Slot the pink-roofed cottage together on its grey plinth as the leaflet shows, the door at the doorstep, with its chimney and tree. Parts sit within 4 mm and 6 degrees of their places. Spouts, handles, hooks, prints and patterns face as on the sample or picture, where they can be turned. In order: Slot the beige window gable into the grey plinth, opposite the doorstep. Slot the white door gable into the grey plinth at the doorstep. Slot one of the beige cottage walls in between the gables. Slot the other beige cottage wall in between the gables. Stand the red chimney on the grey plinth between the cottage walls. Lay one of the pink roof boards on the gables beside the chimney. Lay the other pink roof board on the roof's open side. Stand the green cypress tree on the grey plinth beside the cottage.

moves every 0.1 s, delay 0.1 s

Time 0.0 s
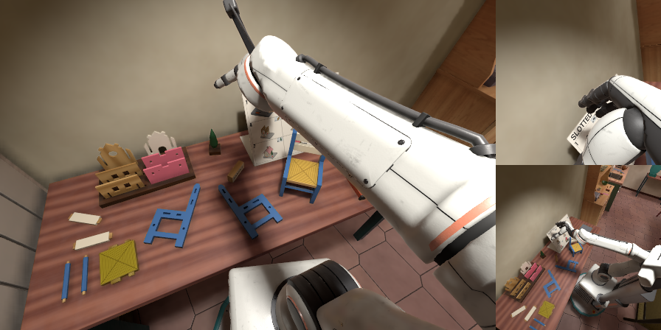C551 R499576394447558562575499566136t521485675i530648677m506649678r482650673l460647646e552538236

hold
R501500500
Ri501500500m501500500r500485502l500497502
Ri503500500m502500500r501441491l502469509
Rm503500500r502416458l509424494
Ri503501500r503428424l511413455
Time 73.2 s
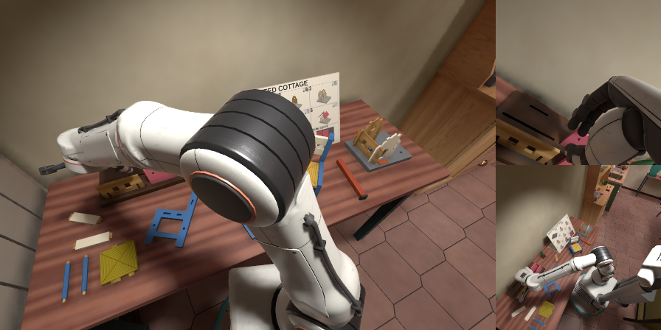C551 R394645366501599511464490593022t521545676i534588678m509588678r486557594l469555584e498543288

R468507489496495494500
R478504492497496497500
R491501496499498499500
hold
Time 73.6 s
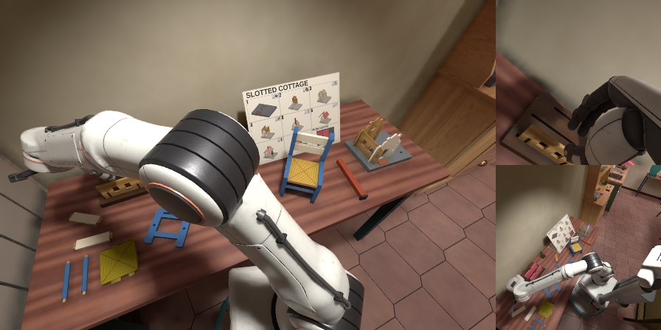C551 R386647363507599508460495591022t521545676i534588678m509588678r486557594l469555584e490548290

R501499500500500501500
hold
R501500500
R502506499
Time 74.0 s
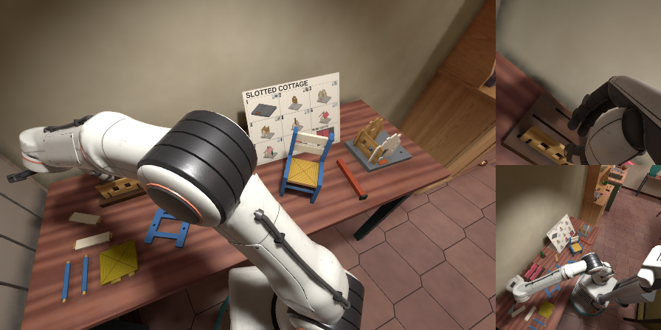C551 R386647363506600508460495591022t521545676i534588678m509588678r486557594l469555584e489548290

R503514498
R502520498501500501500
R501522498
R501520499
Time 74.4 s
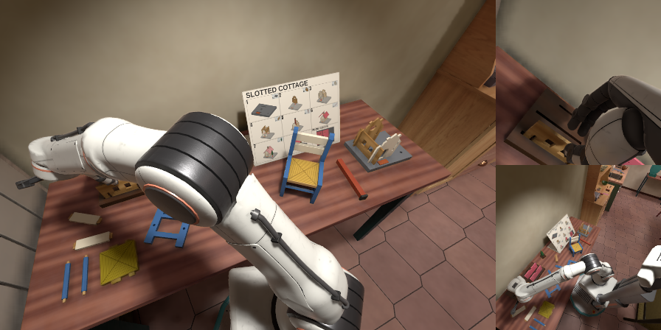C551 R386655363505599509460494591022t521545676i534588678m509588678r486557594l469555584e488550291

R501515500
R502507500
R502502499
hold
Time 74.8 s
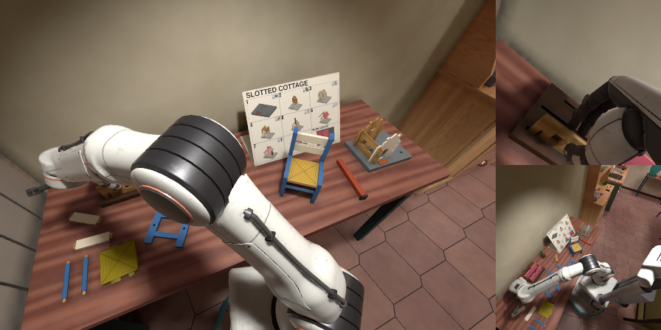C551 R387660363505599509460494591022t521545676i534588678m509588678r486557594l469555584e486551291

hold
hold
hold
R502499500
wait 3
Rt500504500i500495500m500496500
hold
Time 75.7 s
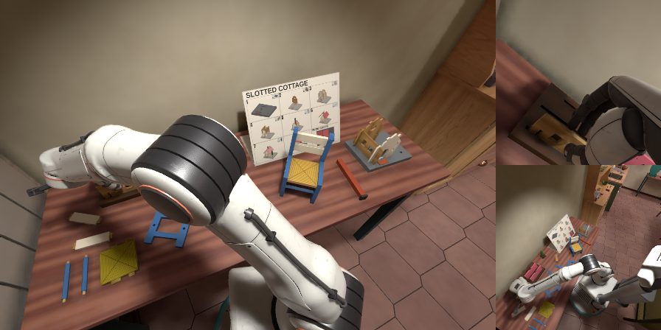C551 R387660363505599509460494591022t521545676i534588678m509588678r486557594l469555584e487551291

Rt500504500i500495500m500496500
Rt500504500i500495500m500496500
Ri500495500m500496500
Rt500504500i500495500m500495500
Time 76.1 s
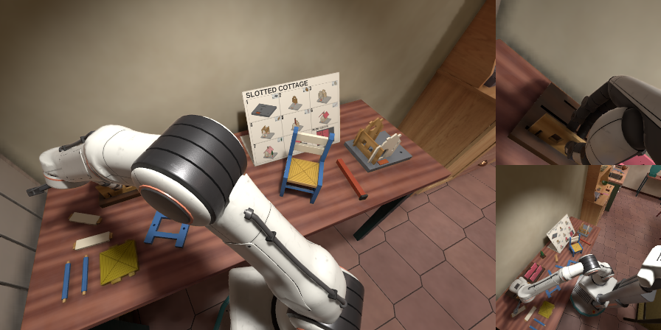C551 R387660363505599509460494591011t521550676i534581678m509583678r486557594l469555584e487551291

Rt500504500i500495500m500495500
Rt500504500i500495500m500495500
Rt500499500i500499500m500495500
Rt500506498i499496498m499498499
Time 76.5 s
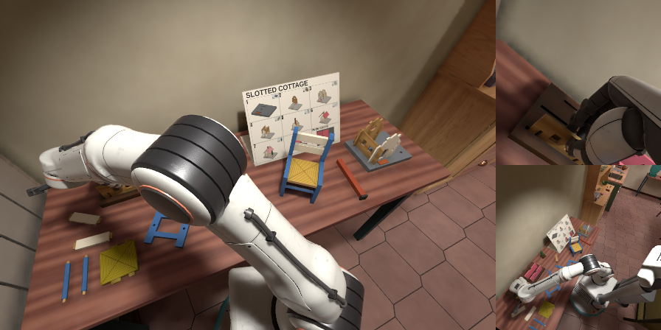C551 R387660363505599509460494591003t521553677i534577679m509578678r486557594l469555584e487551291

Rt502521493i497490496m499493496r500501497l501501497
Rt504534486i496484493m498488492r500500496l501501496
R502495500t505537484i496482493m499485492r500500496
R502490500i496481492m499484491r500500496l501501496
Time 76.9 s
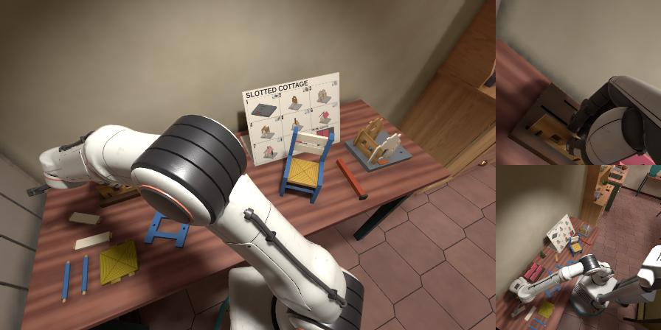C551 R387660363505599509460494591000t521555676i533576678m508577677r486557591l470556581e487551291

R501484499m499484492r500500496
R500480499t504535485r500501496l501501497
R501479499r500501496l500501497
R502480500
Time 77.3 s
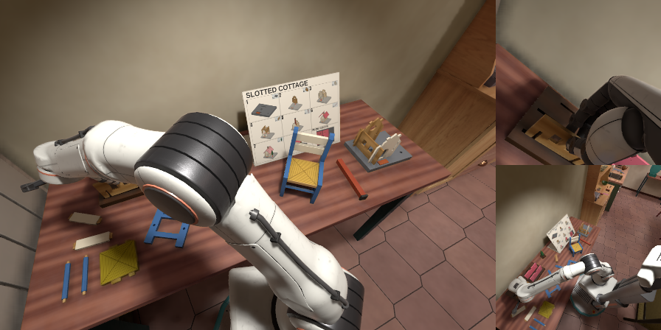C551 R387653363505599509460494591000t522555676i535575678m509577677r486557586l470557577e489549290

R501485500r500501496l500501497
R500492499
R501498499r499501497l500501497
hold
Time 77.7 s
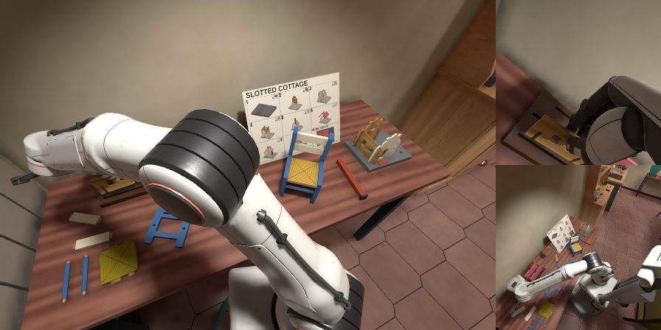C551 R387648363505599509460494591000t521555676i535575678m509577677r486559581l469559573e490548290

Rr499502498
hold
R502498500
R505490503501501502500
R510481508502502504500
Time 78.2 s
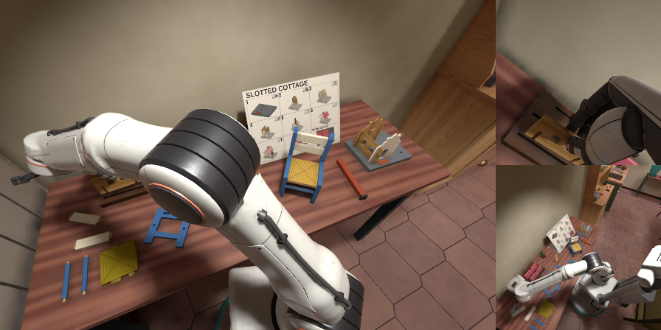C551 R388647363504599509460493592000t521555676i535575678m509577677r485560580l469559572e491547289

R517469512503503506500
R522463516504504507500
R524457519504506508500
R526457519504506508500
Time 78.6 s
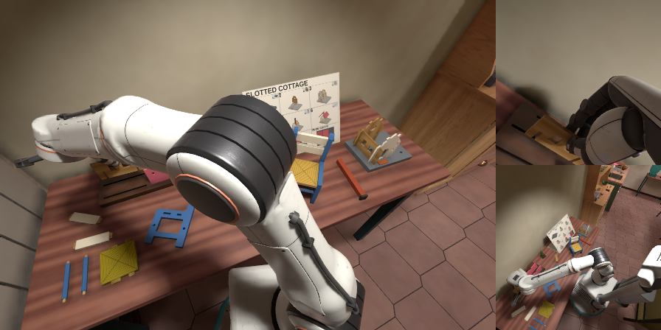C551 R396630372493599515469484594000t521555676i535575678m509577677r485560580l469559572e502541287

R528457520504506507500
R530458520504506507500
R531460520504507506500
R534462520504507505500
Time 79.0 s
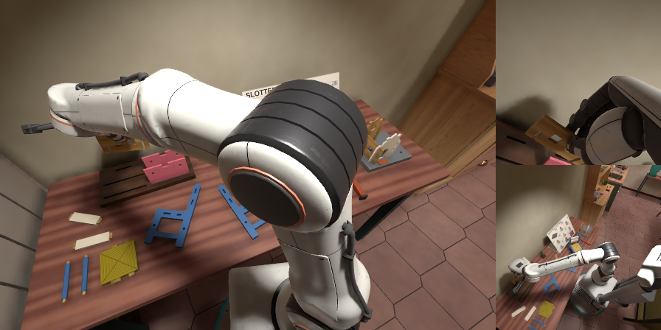C551 R408612381484596522480475595000t521555676i535575678m509577677r485560580l469559572e514535283

R535464520504507505500
R538465521504508505500
R539468521504509505500
R541470520504509504500
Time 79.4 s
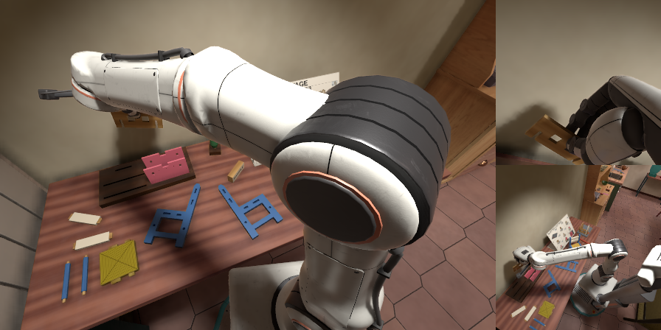C551 R422600390480594528491470595000t521555676i535575678m509577677r485560580l469559572e524532279

R542473519504509503500
R544474519503509503500
R545477520503509503500
R547479520503509503500
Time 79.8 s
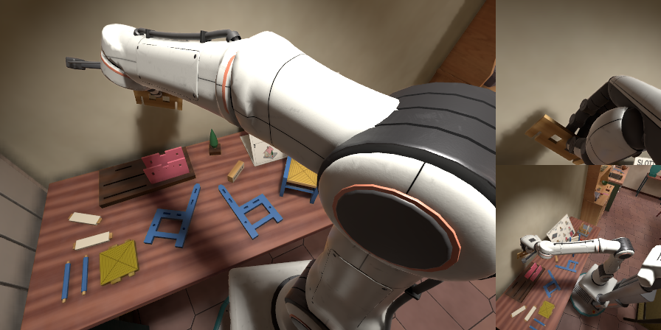C551 R440588399479591535505465594000t521555676i535575678m509577677r485560580l469559572e532531274

R547482518503510502500
R548484517503510502500
R549486517503510502500
R550488517503511501500
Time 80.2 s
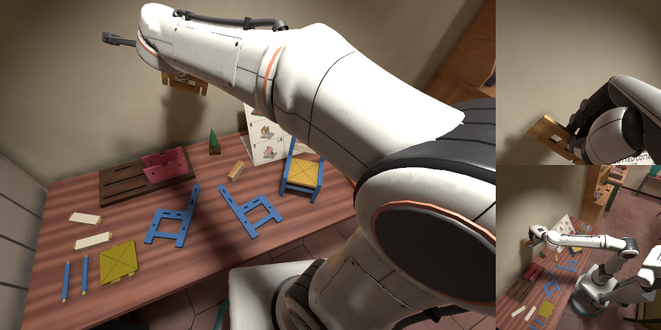C551 R460581407480589541520462591000t521555676i535575678m509577677r485560580l469559572e536531269

R551490517503511501500
R550492516503511501500
R551494515502511501500
R551496514502511500500
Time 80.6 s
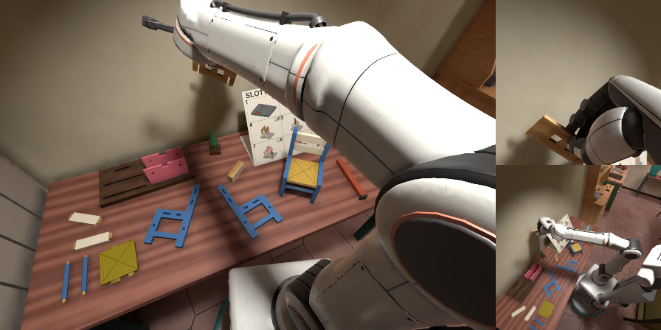C551 R482578415485587547535460585000t521555676i535575678m509577677r485560580l469559572e538531267

R552498514501510500500
R551500513501510500500
R552501512501511500500
R551502512501511499500
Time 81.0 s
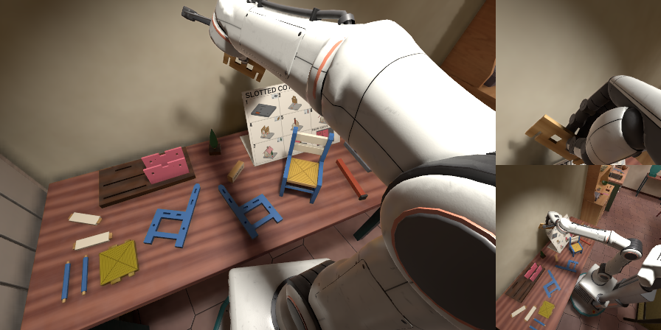C551 R508578422492586550549460577000t521555676i535575678m509577677r485560580l469559572e538531266

R551504512501511499500
R551506511501511499500
R552507510500511499500
R551507509500510499500
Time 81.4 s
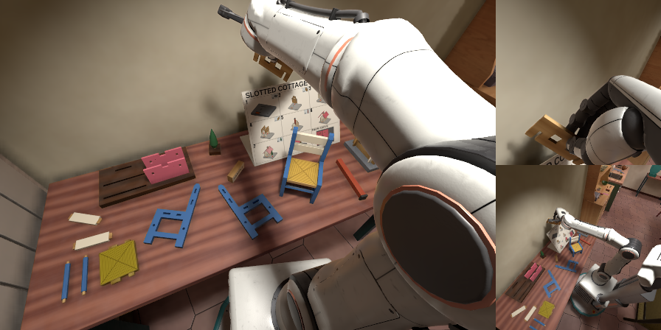C551 R527580427499586551558459570000t521555676i535575678m509577677r485560580l469559572e537531268

R552509509500510499500
R552510508499510499500
R552511507499510499500
R551512507499510499500
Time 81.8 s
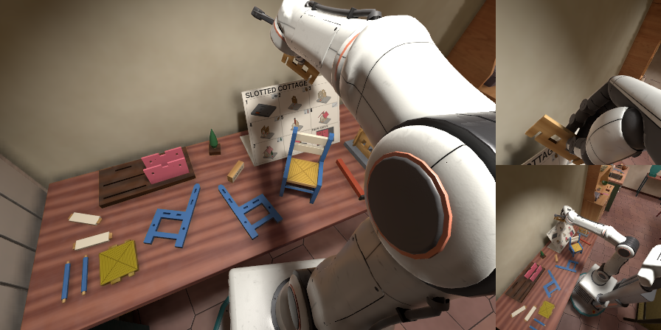C551 R550585431506587549568460562000t521555676i535575678m509577677r485560580l469559572e537531273

R551513506498510499500
R551514505498509499500
R551515504498509499500
R550515504497509499500
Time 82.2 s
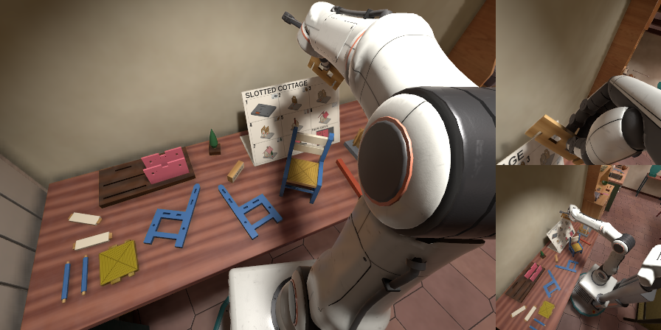C551 R573591433512588545575462554000t521555676i535575678m509577677r485560580l469559572e538532280

R550516503496509499500
R551516502496508500500
R551517500496508500500
R549518499496508500500
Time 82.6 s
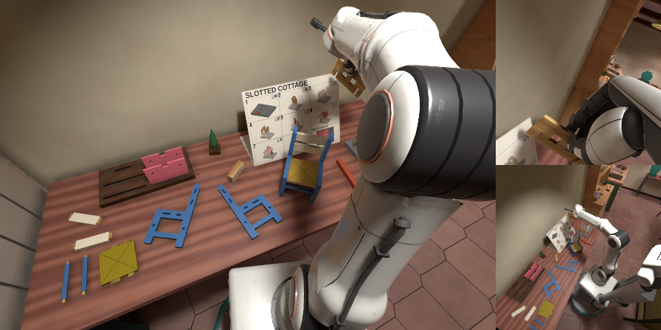C551 R597599434517592536582466546000t521555676i535575678m509577677r485560580l469559572e541534290

R549519499495508500500i494481491r500501499
R549519498494508500500
R549520495493508501500
R548520493493507501500
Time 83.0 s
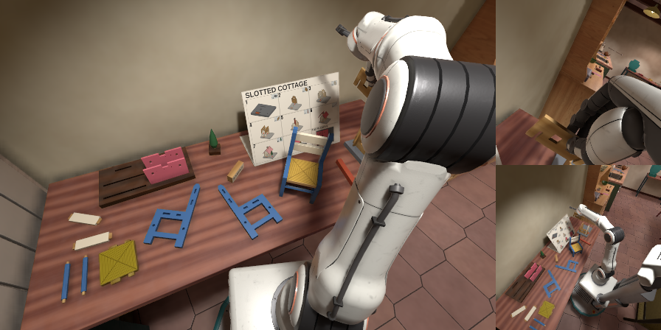C551 R616607432519595527587472540000t521555676i532576678m509577677r486561580l469559572e547537300

R548521492492507502500
R547521490490507503500
R545521487488507504500
R541520485487506505500
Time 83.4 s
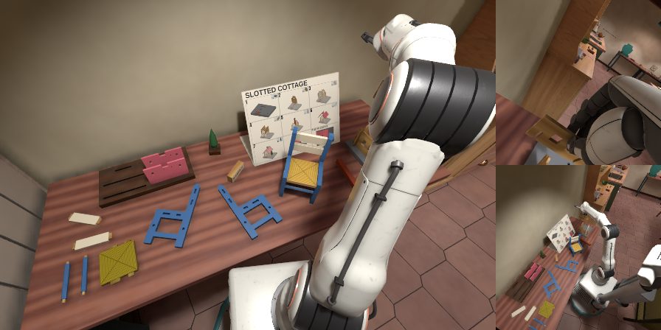C551 R637617427515598510592482535000t521555676i532576678m509577677r486561580l469559572e556544311

R531521485488505505500
R519522487490504504500
R505520491
R497516494498501500500
